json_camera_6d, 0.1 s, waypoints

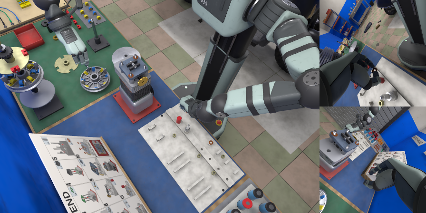R -249 -152 741, -4 48 88, 60 72 -36, 11, tips 13 23 105, 13 56 106, 5 37 63, -8 33 56. L 113 18 910, -4 48 88, 42 80 -42, 6, tips 15 -26 91, 15 -51 91, 5 -38 54, -8 -35 49. Base. Camera 880, 4 -48 -88
{"right": {"position": [-0.249, -0.152, 0.741], "rotation": [0.802, -0.511, 0.310, 0.597, 0.716, -0.363], "gripper": 0.011, "thumb": [0.013, 0.023, 0.105], "index": [0.013, 0.056, 0.106], "middle": [0.005, 0.037, 0.063], "ring": [-0.008, 0.033, 0.056]}, "left": {"position": [0.113, 0.018, 0.910], "rotation": [0.907, -0.348, 0.235, 0.418, 0.804, -0.423], "gripper": 0.006, "thumb": [0.015, -0.026, 0.091], "index": [0.015, -0.051, 0.091], "middle": [0.005, -0.038, 0.054], "ring": [-0.008, -0.035, 0.049]}, "base": [0.000, 0.000, 0.000]}

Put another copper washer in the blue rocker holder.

{"right": {"position": [-0.249, -0.151, 0.741], "rotation": [0.807, -0.503, 0.308, 0.589, 0.719, -0.368], "gripper": 0.010, "thumb": [0.013, 0.023, 0.105], "index": [0.012, 0.056, 0.106], "middle": [0.005, 0.036, 0.062], "ring": [-0.008, 0.033, 0.055]}, "left": {"position": [0.093, -0.003, 0.885], "rotation": [0.831, -0.470, 0.297, 0.555, 0.740, -0.381], "gripper": 0.000, "thumb": [0.014, -0.030, 0.089], "index": [0.016, -0.048, 0.090], "middle": [0.005, -0.038, 0.054], "ring": [-0.008, -0.035, 0.049]}, "base": [0.000, 0.000, 0.001]}
